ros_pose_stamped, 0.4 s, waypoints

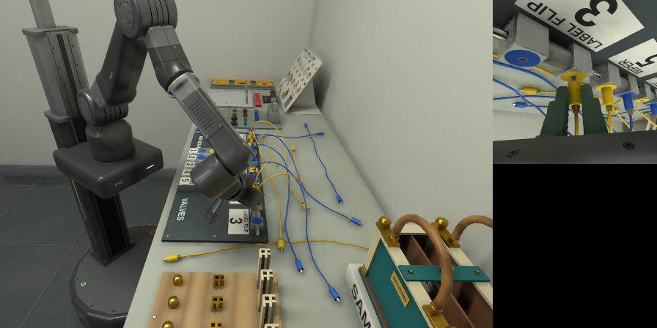R 625 50 64, 6 71 -71, -100 8 0, 12. Camera 946 -493 570, -46 71 -53, 82 57 4
pose: {position: {x: 0.6249, y: 0.0502, z: 0.0636}, orientation: {x: -0.625, y: 0.680, z: 0.259, w: 0.282}}
gripper: {position: 0.0125}

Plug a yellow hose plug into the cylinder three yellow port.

pose: {position: {x: 0.6241, y: 0.0513, z: 0.0462}, orientation: {x: -0.625, y: 0.681, z: 0.259, w: 0.281}}
gripper: {position: 0.0004}
